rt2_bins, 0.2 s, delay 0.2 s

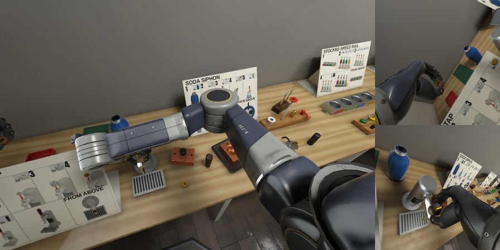R 450 53 214, 0 -1 -100, 80 -61 0, 35, tips 15 21 124, 24 70 125, 6 71 125, -10 43 56, -22 42 51. L 492 363 378, 32 12 -94, -89 39 -25, 14, tips 15 -30 124, 24 -60 125, 6 -60 125, -10 -43 56, -22 -42 51. Base. Head -17 49. Camera 108 -21 726, 63 -20 -75, -30 -95 0

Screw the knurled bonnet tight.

0 129 128 128 128 128 192 147 128 129 128 128 128 128 128 128 128 128 127 131 129 128 130 128 128 128 128 128 128 254 128 128 128 128 128 128 128 128 128 128 128 128 128 128 128 128 128 128 128 128
